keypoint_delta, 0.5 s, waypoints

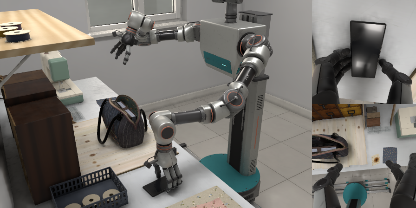R -212 447 1629, -40 89 -20, -46 0 89, 108, tips 0 -64 145, 23 102 129, 0 62 146, -23 102 129. L 11 762 962, 0 100 -1, -58 1 81, 71, tips 0 47 145, 23 -42 147, 0 -42 146, -23 -42 146. Base. Camera 1529, -1 41 91, 100 4 0

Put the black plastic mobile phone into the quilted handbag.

R499500500499500504503500496t500500500i500500500m500500500r500500500 L512500509512500483488500513t500485499i500510499m500510499r500511499 B500500500
